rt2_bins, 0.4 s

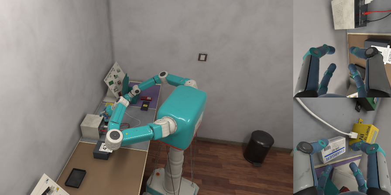R 662 -155 57, 53 43 -73, 85 -23 48, 63, tips 0 -44 123, 33 0 121, 0 32 121, -43 0 123. L 484 302 322, 68 14 -72, -35 -81 -48, 43, tips 0 29 123, 28 0 123, 0 -28 123, -28 0 123. Base. Camera -324 1164 1319, 38 -71 -59, -87 -49 2

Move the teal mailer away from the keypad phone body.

0 93 92 156 120 144 117 94 128 130 128 130 128 128 128 129 128 130 128 128 128 128 128 128 128 128 168 128 128 128 128 128 128 128 128 128 128 128 128 128 128 128
